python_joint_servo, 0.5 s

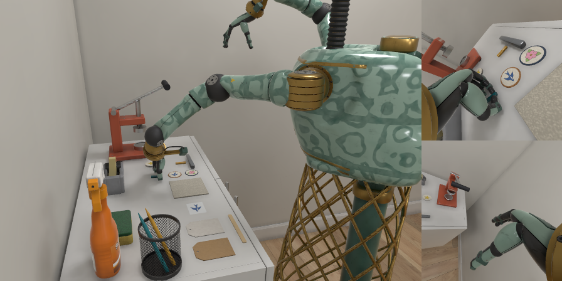R joints 153 43 61 93 108 79 -136, 418 -187 375, 0 0 -100, 100 0 0, 81, tips 13 -10 103, 18 89 104, 3 90 105. L joints 89 -10 -46 62 -69 59 64, 499 186 -3, 0 0 -100, -70 71 0, 0, tips 15 -28 89, 17 -44 91, 5 -37 58. Torso joints 686. Camera -107 905 482, 47 -81 -36, -86 -50 0
right.servo_j([2.665, 0.752, 1.073, 1.629, 1.885, 1.380, -2.376])
right.gripper.move(0.081)
right.move_thumb(0.013, -0.010, 0.103)
right.move_index(0.018, 0.089, 0.104)
right.move_middle(0.003, 0.090, 0.105)
left.servo_j([1.545, -0.177, -0.796, 1.078, -1.204, 1.029, 1.124])
left.gripper.move(0.000)
left.move_thumb(0.015, -0.028, 0.089)
left.move_index(0.017, -0.044, 0.091)
left.move_middle(0.005, -0.037, 0.058)
torso.move(0.686)

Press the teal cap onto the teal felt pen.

right.servo_j([2.666, 0.752, 1.073, 1.630, 1.885, 1.380, -2.375])
left.servo_j([1.592, -0.196, -0.803, 1.128, -1.217, 1.051, 1.128])
left.move_thumb(0.015, -0.033, 0.089)
left.move_index(0.016, -0.039, 0.089)
left.move_middle(0.005, -0.037, 0.055)
